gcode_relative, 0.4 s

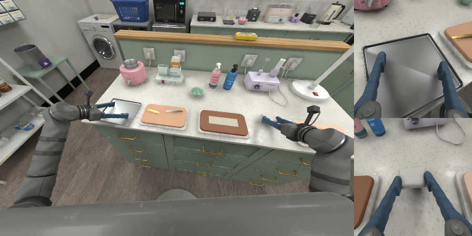R 442 -508 45, 82 -6 -57, -7 -100 0, 53. L 569 311 22, 59 -56 -58, -69 -72 0, 124. Camera 95 -3 530, 62 -3 -79, -4 -100 0

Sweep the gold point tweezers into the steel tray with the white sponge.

T1 G91 G1 X17.1 Y49.1 Z34.9 A-0.1 B0.0 C16.2 S52.8
T2 G91 G1 X-3.1 Y-13.7 Z0.1 A0.3 B-0.1 C2.2 S124.0
